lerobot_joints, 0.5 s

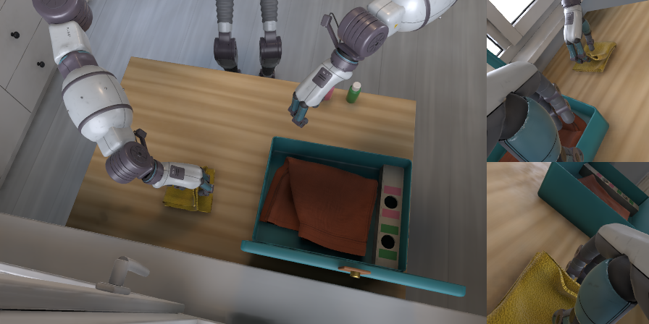R joints 109 35 -95 64 122 -59 -71, 863 -159 805, 1 0 -100, 7 100 0, 37, tips 22 29 153, 30 87 154, 6 87 155. L joints 124 59 -98 114 85 -49 9, 704 173 970, 1 1 -100, -68 73 0, 37, tips 22 -29 153, 30 -87 154, 6 -86 154. Torso joints 410. Camera 1217 38 1873, -37 -4 -93, 0 100 -4
{"right_j1.pos": 108.7, "right_j2.pos": 35.0, "right_j3.pos": -94.7, "right_j4.pos": 63.7, "right_j5.pos": 122.5, "right_j6.pos": -58.9, "right_j7.pos": -70.8, "right_grip.pos": 31, "right_thumb_x.pos": 21.6, "right_thumb_y.pos": 29.2, "right_thumb_z.pos": 153.5, "right_index_x.pos": 30.0, "right_index_y.pos": 86.8, "right_index_z.pos": 154.5, "right_middle_x.pos": 6.0, "right_middle_y.pos": 86.7, "right_middle_z.pos": 154.7, "left_j1.pos": 124.3, "left_j2.pos": 59.5, "left_j3.pos": -98.4, "left_j4.pos": 113.6, "left_j5.pos": 84.5, "left_j6.pos": -48.6, "left_j7.pos": 9.1, "left_grip.pos": 31, "left_thumb_x.pos": 21.6, "left_thumb_y.pos": -29.2, "left_thumb_z.pos": 153.0, "left_index_x.pos": 29.6, "left_index_y.pos": -86.6, "left_index_z.pos": 154.3, "left_middle_x.pos": 5.7, "left_middle_y.pos": -86.4, "left_middle_z.pos": 154.2, "t1.pos": 409.9}

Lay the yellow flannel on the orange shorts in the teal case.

{"right_j1.pos": 111.4, "right_j2.pos": 35.6, "right_j3.pos": -95.4, "right_j4.pos": 65.6, "right_j5.pos": 123.0, "right_j6.pos": -59.7, "right_j7.pos": -68.8, "right_grip.pos": 31, "right_thumb_x.pos": 21.7, "right_thumb_y.pos": 29.4, "right_thumb_z.pos": 153.5, "right_index_x.pos": 30.0, "right_index_y.pos": 86.7, "right_index_z.pos": 154.5, "right_middle_x.pos": 6.0, "right_middle_y.pos": 87.0, "right_middle_z.pos": 154.6, "left_j1.pos": 124.4, "left_j2.pos": 59.5, "left_j3.pos": -98.3, "left_j4.pos": 113.7, "left_j5.pos": 84.6, "left_j6.pos": -48.7, "left_j7.pos": 9.1, "left_grip.pos": 31, "left_thumb_x.pos": 21.7, "left_thumb_y.pos": -29.0, "left_thumb_z.pos": 153.0, "left_index_x.pos": 29.6, "left_index_y.pos": -86.8, "left_index_z.pos": 154.4, "left_middle_x.pos": 5.7, "left_middle_y.pos": -87.0, "left_middle_z.pos": 154.1, "t1.pos": 409.2}
